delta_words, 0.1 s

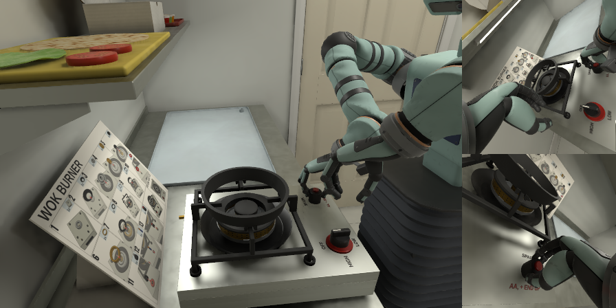R 195 431 593, 0 100 0, -91 0 41, 24, tips 12 20 104, 21 57 105, 5 57 105. L 181 281 381, 0 100 0, 88 0 -47, 22, tips 13 -22 104, 20 -56 105, 5 -56 105. Base. Camera 537, -2 47 88, 100 4 0

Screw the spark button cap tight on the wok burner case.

R right 0 tipaway 0 open 2t500499500i500502500m500502500 L right 0 tipaway 0 close 1t500499499i500500500m500500500 B500500500
